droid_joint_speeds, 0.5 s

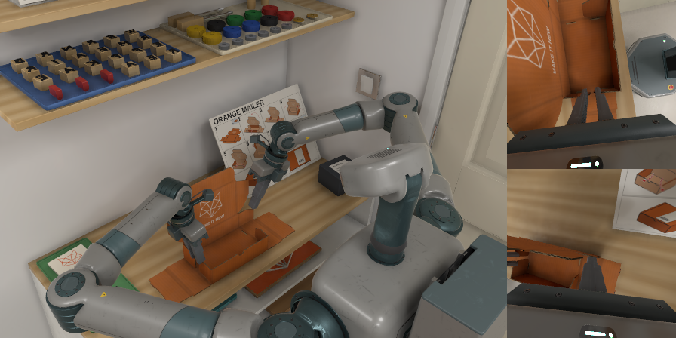R joints 104 50 -109 111 -87 61 -120, 614 -210 78, 20 26 -95, 3 -96 -26, 0. L joints 83 31 -82 107 89 -83 -16, 569 52 61, 1 -23 -97, -100 3 -2, 18. Torso joints 581. Base. Camera -249 641 1055, 59 -58 -57, -69 -72 2

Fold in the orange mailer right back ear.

[-0.11, 0.04, -0.07, 0.12, -0.24, -0.27, 0.11, 1.00, 0.01, 0.00, 0.00, 0.00, 0.01, 0.00, 0.01, 0.82, -0.004, 0.000, 0.000, 0.000]
